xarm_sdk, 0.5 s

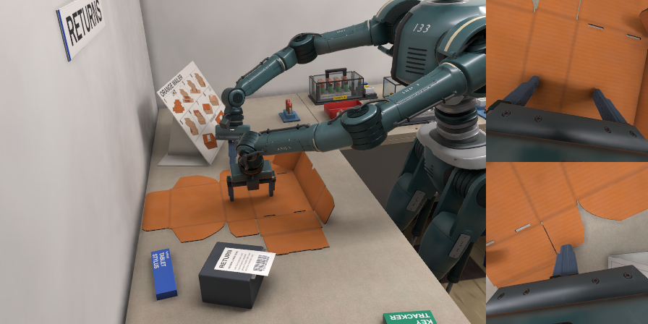R 608 -190 32, 11 24 -96, 98 -17 7, 0. L 574 18 18, 0 -42 -91, -100 0 0, 104. Base. Camera 675 1203 681, -6 -90 -43, -99 11 -8
right.set_servo_cartesian([608.1, -189.6, 32.1, 175.9, -14.8, 81.0])
right.set_gripper_position(0)
left.set_servo_cartesian([574.1, 17.9, 17.7, -179.9, -24.9, -89.8])
left.set_gripper_position(802)
base.move(0.0, 0.0, 0.0)

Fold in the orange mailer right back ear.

right.set_servo_cartesian([608.9, -190.6, 32.4, 176.0, -14.8, 80.9])
right.set_gripper_position(2)
left.set_servo_cartesian([569.9, 17.1, 2.9, -179.6, -24.4, -90.1])
left.set_gripper_position(811)
base.move(0.0, -0.2, 0.0)
